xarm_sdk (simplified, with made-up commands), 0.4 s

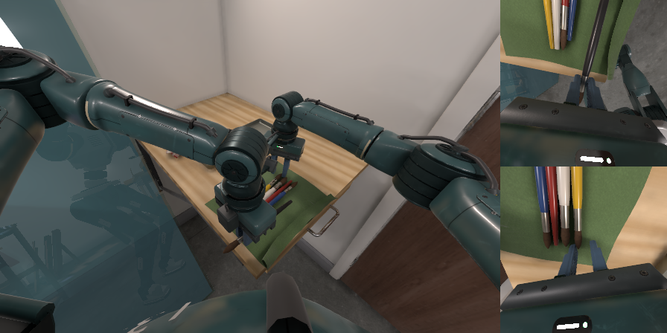R 561 -17 835, -1 0 -100, 31 95 0, 24. L 313 51 876, -1 0 -100, -64 -77 0, 13. Base. Head 8 42. Camera 112 12 1249, 74 10 -67, 14 -99 0
right.set_servo_cartesian([561.1, -16.5, 835.3, -179.8, -0.4, 162.2])
right.set_gripper_position(188)
left.set_servo_cartesian([312.9, 51.2, 876.4, 180.0, 0.5, -40.0])
left.set_gripper_position(102)
base.move(0.0, 0.0, 0.0)
head.move(7.9, 41.9)

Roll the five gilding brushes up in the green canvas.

right.set_servo_cartesian([565.5, -10.4, 835.6, -179.7, -0.4, 154.3])
left.set_servo_cartesian([312.8, 51.2, 876.3, 179.9, 0.5, -40.1])
left.set_gripper_position(78)
